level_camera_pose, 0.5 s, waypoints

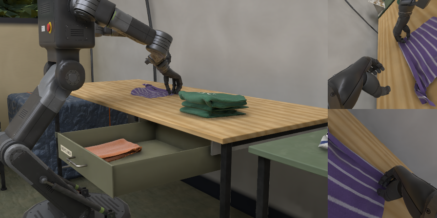R 41 266 2007, 4 100 4, 76 -6 65, 11, tips 15 34 124, 21 60 126, 4 60 125, -13 61 122, -27 63 109. L -18 132 2246, 13 98 11, -80 4 60, 50, tips 15 -14 124, 21 -79 125, 4 -79 125, -13 -79 122, -28 -82 109. Base. Camera 1062, 0 18 98, 100 0 0
R510566752504600504576494565011t500500500i500500500m500500500r500500500l500500500 L496533811513598511420504560050t500500500i500500500m500500500r500500500l500500500 B500500500

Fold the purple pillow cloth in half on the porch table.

R511567753504600504576494565066t501465498i500525500m500524500r500520500l500522500 L496533812513598511420504560050
